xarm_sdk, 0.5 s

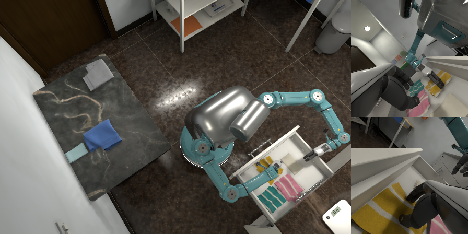R 475 132 639, 0 1 -100, -1 100 1, 44, tips 15 22 124, 21 78 125, 4 84 125. L 552 301 783, -2 -50 -87, 5 86 -50, 30, tips 15 -24 124, 21 -69 125, 4 -70 125. Base. Camera 409 -541 2409, -32 19 -93, 58 82 -3
right.set_servo_cartesian([475.2, 131.9, 638.8, 179.7, 0.1, -179.3])
right.set_gripper_position(388)
right.move_thumb(15.3, 22.0, 124.0)
right.move_index(20.7, 77.9, 125.2)
right.move_middle(4.4, 84.0, 124.7)
left.set_servo_cartesian([551.6, 301.3, 782.6, -150.0, 0.3, 176.8])
left.set_gripper_position(266)
left.move_thumb(15.0, -24.4, 124.3)
left.move_index(20.9, -69.4, 125.1)
left.move_middle(4.2, -69.5, 125.1)
base.move(0.0, 0.0, 0.0)

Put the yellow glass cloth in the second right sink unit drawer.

right.set_servo_cartesian([475.5, 130.9, 635.9, 179.7, 0.0, -179.3])
right.set_gripper_position(554)
right.move_thumb(15.1, 5.9, 123.8)
right.move_index(20.7, 84.3, 125.2)
right.move_middle(4.4, 84.0, 125.7)
left.set_servo_cartesian([551.8, 301.3, 782.4, -150.0, 0.3, 176.8])
left.set_gripper_position(265)
left.move_thumb(15.2, -24.3, 124.3)
left.move_index(20.9, -69.7, 125.1)
left.move_middle(3.9, -70.0, 125.1)
base.move(-0.2, 0.1, 0.0)
